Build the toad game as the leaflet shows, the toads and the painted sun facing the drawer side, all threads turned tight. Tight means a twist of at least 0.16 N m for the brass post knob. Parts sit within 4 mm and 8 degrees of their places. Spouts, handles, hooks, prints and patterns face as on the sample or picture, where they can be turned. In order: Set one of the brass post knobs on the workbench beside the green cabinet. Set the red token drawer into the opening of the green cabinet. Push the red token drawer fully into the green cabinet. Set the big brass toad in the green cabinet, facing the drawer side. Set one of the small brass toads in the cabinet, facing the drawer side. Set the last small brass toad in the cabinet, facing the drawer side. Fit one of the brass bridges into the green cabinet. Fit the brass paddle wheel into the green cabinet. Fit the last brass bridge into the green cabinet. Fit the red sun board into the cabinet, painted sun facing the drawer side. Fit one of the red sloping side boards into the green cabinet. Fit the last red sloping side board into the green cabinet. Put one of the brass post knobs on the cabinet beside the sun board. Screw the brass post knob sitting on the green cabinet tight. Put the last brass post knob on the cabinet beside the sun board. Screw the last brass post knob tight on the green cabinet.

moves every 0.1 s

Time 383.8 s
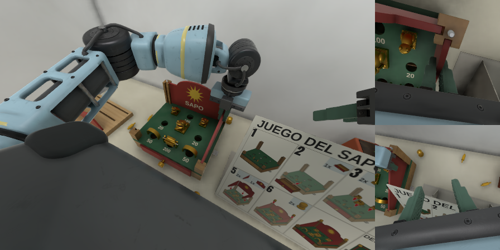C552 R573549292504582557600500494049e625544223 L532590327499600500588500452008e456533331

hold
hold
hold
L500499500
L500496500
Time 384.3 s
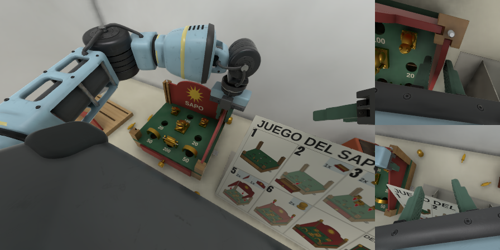C552 R573549292504582557600500494049e625544223 L532590327499600500588501452023e456533331

L499490500
L498481500
L494476501500502500511
L485478501500505500500
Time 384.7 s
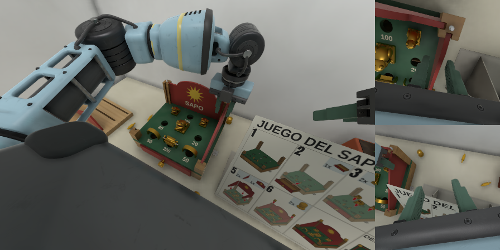C552 R573549292504582557600500494049e625544223 L530582328500600500587500451034e454530331

L474486503500509500500
L461494505500512500500
L453500506500515500500
L449502506500517500500
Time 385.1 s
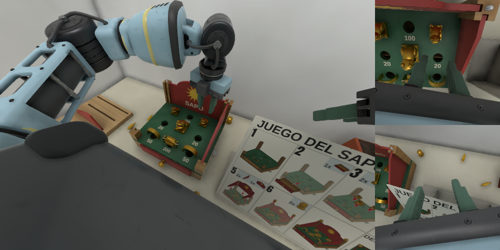C552 R573549292503582557600500494049e625544223 L513579330500600501576500435034e439529332

L447503506499517501500
L448504505499517501500e448503493
L448504506500517500500
L448503506500517500500
